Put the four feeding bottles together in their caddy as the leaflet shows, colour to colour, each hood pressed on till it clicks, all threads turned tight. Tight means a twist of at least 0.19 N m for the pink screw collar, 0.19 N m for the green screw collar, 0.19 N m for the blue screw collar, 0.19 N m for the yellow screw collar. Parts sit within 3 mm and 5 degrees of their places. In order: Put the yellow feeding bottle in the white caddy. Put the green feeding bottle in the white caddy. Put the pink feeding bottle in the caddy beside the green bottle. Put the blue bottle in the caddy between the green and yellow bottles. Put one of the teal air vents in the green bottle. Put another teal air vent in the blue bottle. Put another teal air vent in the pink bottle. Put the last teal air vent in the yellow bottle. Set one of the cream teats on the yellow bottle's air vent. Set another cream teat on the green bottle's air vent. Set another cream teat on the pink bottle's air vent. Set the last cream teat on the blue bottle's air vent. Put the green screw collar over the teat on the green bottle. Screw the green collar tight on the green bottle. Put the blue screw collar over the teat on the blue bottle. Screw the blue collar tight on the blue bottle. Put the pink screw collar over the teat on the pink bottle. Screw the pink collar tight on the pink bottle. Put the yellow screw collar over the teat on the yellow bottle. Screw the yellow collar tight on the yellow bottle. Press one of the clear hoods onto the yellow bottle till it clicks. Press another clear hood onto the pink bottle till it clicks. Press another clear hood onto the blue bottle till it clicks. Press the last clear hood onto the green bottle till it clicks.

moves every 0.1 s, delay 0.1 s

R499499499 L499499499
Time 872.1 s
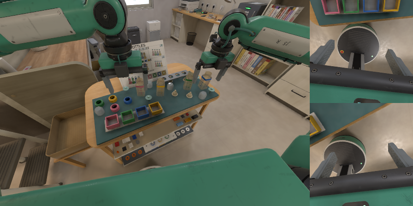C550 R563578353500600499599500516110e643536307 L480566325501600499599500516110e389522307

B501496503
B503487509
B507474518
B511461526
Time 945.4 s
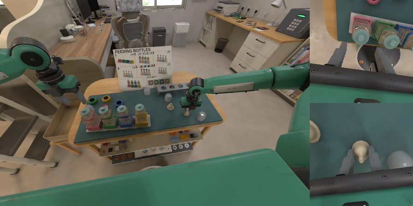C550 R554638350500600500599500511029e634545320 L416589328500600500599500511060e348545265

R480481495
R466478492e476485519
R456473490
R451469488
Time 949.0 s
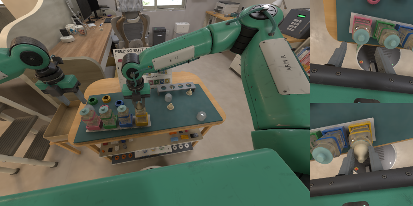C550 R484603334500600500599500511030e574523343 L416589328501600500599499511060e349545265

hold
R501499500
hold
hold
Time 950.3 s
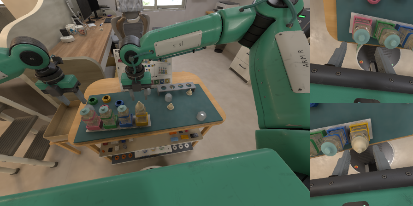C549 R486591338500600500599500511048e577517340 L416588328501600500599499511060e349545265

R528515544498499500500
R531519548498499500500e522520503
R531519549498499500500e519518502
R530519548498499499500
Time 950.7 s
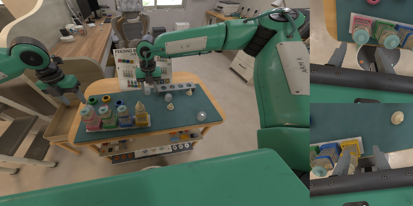C550 R497598356500600496599500513048e586525341 L416589328500600500599500511060e348545265

R530519548499499499500
R531519548499499500500
R531519548499499500500
R531520548498499500500
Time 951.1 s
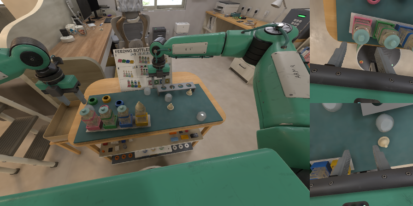C550 R509606377501600493599500514048e592533342 L416589328500600500599499511060e348545265

R530519548498499499500
R530519548499499499500e492516505
R529519548499498499500e487517506
R528517545499499500500e485520507
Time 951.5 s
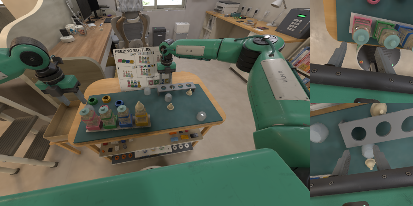C550 R522615397502599490599500516048e592540343 L416589328500600500599500511060e348545265

R525516541499499500500e481519507
R520512532
R512507520
R506502509
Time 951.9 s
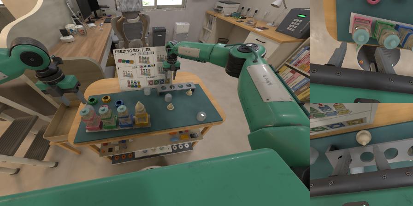C550 R531621413502599488599500517048e586548346 L416589328500600500599500511060e348545265

hold
R500499500500500500500
hold
hold
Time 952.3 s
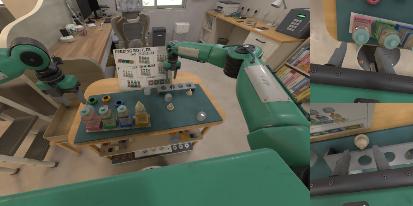C550 R532622415502599488598500517048e585549346 L416589328500600500599500511060e348545265

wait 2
R500499498
hold
R500499499
hold
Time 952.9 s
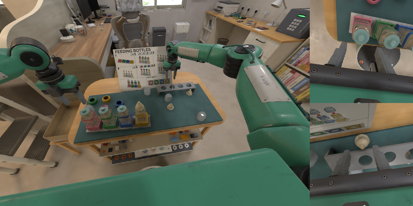C550 R532622415502599488598500517048e584549346 L416589328500600500599500511060e348545265

hold
hold
R501507499495500499500
R501516499491500498500
R500525499492500499500
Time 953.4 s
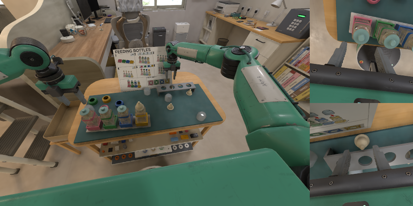C550 R532624415503599483598500517048e582550347 L416589328500600500599500511060e348545265

R501528497496500499500
R502527495
R503524494
R503516492
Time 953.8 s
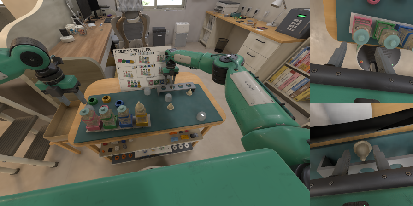C550 R532635414504597478599500517048e576558348 L416589328500600500599500511060e348545265

R502507491
R501501493
hold
hold
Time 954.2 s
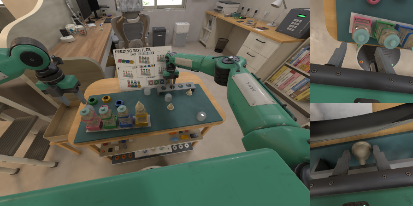C550 R532639411504598478599500517048e579559347 L416589328500600500599500511060e348545265

R501499499500500500476
hold
hold
hold
hold
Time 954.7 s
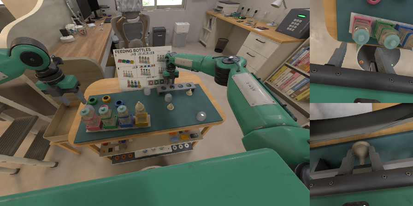C550 R533639411504597478599499517030e580559347 L416589328500600500599500511060e348545265

R500501500
R500502502
R499500506
R499497509
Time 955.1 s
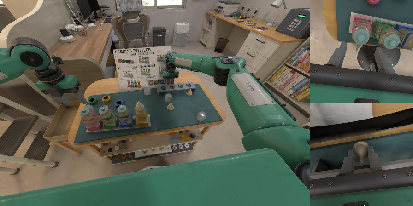C550 R532639412504597478599500517027e579560347 L416589328500600500599500511060e348545265

R499495510
R499493509
R499495505
hold
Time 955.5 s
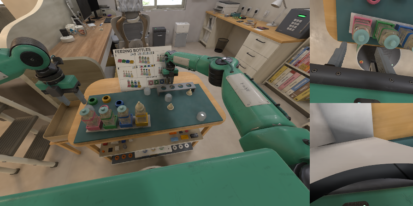C550 R532638416504597478599500517027e573561348 L416589328500600500599500511060e348545265

hold
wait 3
R501500499
hold
hold
